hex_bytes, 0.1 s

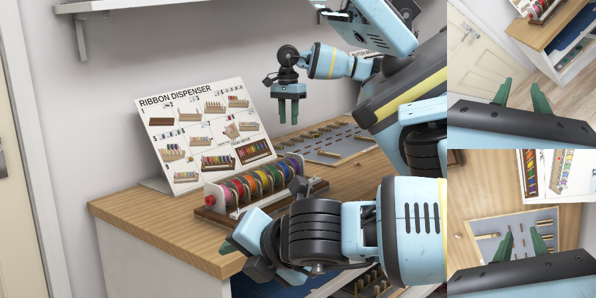R 179 402 1673, -4 100 -5, -73 1 68, 36. L -8 377 713, -46 50 73, 71 71 -4, 40. Base. Camera 523, -2 28 96, 100 8 0

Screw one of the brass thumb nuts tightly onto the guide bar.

6D68448187F67D6820ACD800800800800800800A28800800800
